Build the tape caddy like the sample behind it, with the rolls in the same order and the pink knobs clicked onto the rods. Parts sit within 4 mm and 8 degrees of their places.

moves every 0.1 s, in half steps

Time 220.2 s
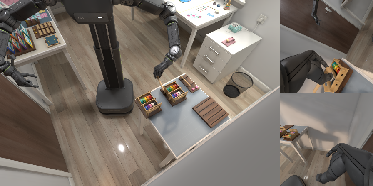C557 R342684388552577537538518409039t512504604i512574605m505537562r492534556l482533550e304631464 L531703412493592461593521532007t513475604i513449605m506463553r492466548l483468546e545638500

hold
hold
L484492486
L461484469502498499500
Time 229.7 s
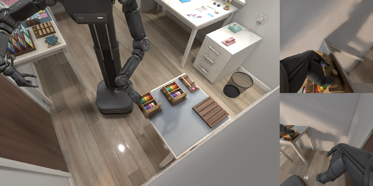C557 R342684387552577537538518409039t512504604i512574605m505537562r492534556l482533550e304631464 L497729378537593509449513585020t513484605i513438605m506464562r492467555l482467550e503673461

L573406557513520534500i500501500e539506599
L609426578517528545500e590478607
L631448590518534552500e631444603
L634468592518534552500e643420592
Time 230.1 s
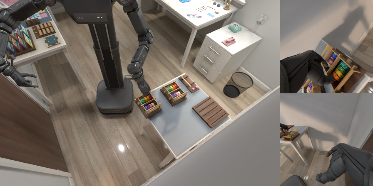C557 R342684388552577537538518409039t512504604i512574605m505537562r492534556l482533550e304631464 L511716389517598514460494591018t513482605i513439605m506464562r491467555l482467550e515671478

L632482593519534553500e633404582
L632492593520534551500e612400568
L631500591520532551500e592404551
L625504588512538536500e569418541
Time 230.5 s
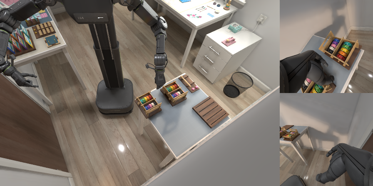C557 R342684387552577537538518409039t512504604i512574605m505537562r492534556l482533550e304631464 L533715405491596525484474595018t513482605i513439605m506464562r491467555l482467550e535655490

L616506584500550513500
L605512580490562494500
L598516580484570482500
L595522579481572476500
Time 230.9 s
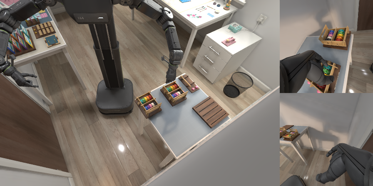C557 R342684387552577537538518409039t512504604i512574605m505537562r492534556l482533550e304631464 L552717418496597525516476596018t513482605i513439605m506464562r491467555l482467550e542645497

L593524578479572473500
L593528578479574473500
L593532578479574473500
L590538577479574473500
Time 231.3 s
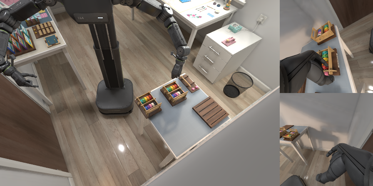C557 R342684387552577537538518409039t512504604i512574605m505537562r492534556l482533550e304631464 L568721431518598509552482584018t513482605i513439605m506464562r491467555l482467550e541643503

L586542574479574473500
L579548569482570474500
L569554559483564477500
L549554542488548481500
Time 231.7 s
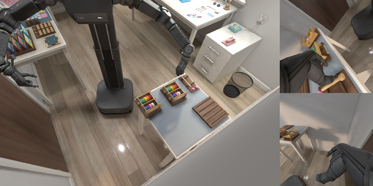C557 R342684388552577537538518409039t512504604i512574605m505537562r492534556l482533550e304631464 L583729442532594487579482559018t513482605i513439605m506464562r491467555l482467550e539648500

L528548524492530489500
L510534511
L502518504
hold
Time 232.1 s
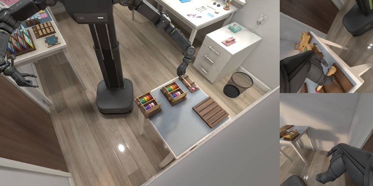C557 R342684387552577537538518409039t512504604i512574605m505537562r492534556l482533550e304631464 L586736444534592480585480549018t513482605i513439605m506464562r491467555l482467550e538651492

hold
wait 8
L498500501
hold
hold
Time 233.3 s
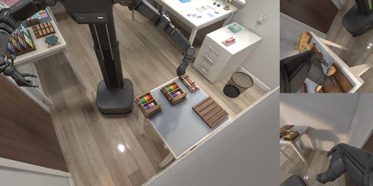C557 R342684387552577537538518409039t512504604i512574605m505537562r492534556l482533550e304631464 L586736444534592480585479549018t513482605i513439605m506464562r491467555l482467550e538651492

L499508503
L499518503
L499524503
L499522503503500501500
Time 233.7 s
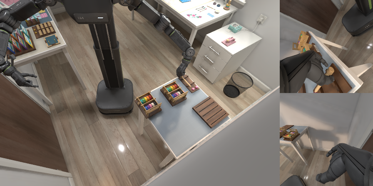C557 R342684387552577537538518409039t512504604i512574605m505537562r492534556l482533550e304631464 L586738444534592480585479549018t513482605i513439605m506464562r491467555l482467550e538652490

L498514501
hold
hold
L499500503
hold
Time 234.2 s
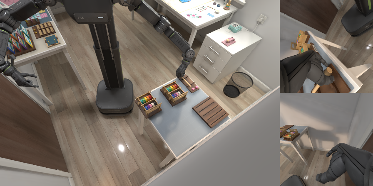C557 R342684388552577537538518409039t512504604i512574605m505537562r492534556l482533550e304631464 L586740444534592481585479549018t513482605i513439605m506464562r491467555l482467550e537653487

hold
Lt500495500i500505500
hold
Lt500495500i500505500
Lt500495500i500505500
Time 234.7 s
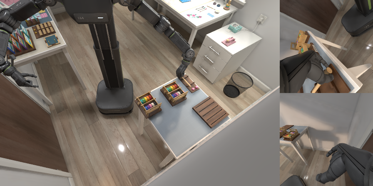C557 R342684387552577537538518409039t512504604i512574605m505537562r492534556l482533550e304631464 L586740444534592481585479549011t513478605i513444605m506464562r491467555l482467550e537653487

Lt500496500i500505500
Lt500496499i500504499
Lt500490497i501509497m500500498r500499498l500500499
Lt501484494i502515494m500500497r500500497l501500498
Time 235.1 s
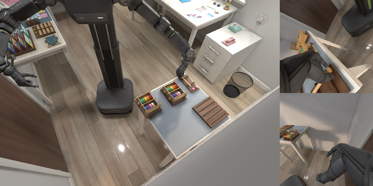C557 R342684387552577537538518409039t512504604i512574605m505537562r492534556l482533550e304631464 L586740444534592481585479549007t513475604i513447605m506464562r491466555l482467549e537653487

Lt502483494i503516494
Lt502483494i503517494m500500497r500500498l501500498
Lr500500498l500500498
Lm500500497r500500498l500500498
Lr500500498l500500498
